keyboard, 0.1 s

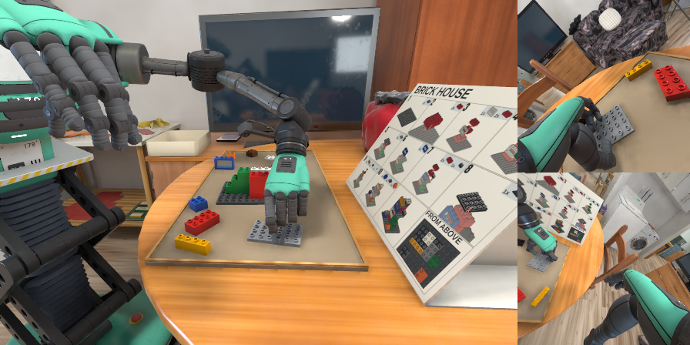R -182 47 273, 0 100 0, 91 0 -43, 96, tips 15 -12 123, 21 106 124, 4 107 126, -13 107 122, -28 104 102. L 29 265 427, -1 100 -3, 25 3 97, 22, tips 16 -21 106, 17 -73 108, 6 -43 74, -10 -40 66, -22 -39 59. Base. Camera 287, -1 34 94, 100 3 0

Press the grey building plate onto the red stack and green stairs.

L> x1
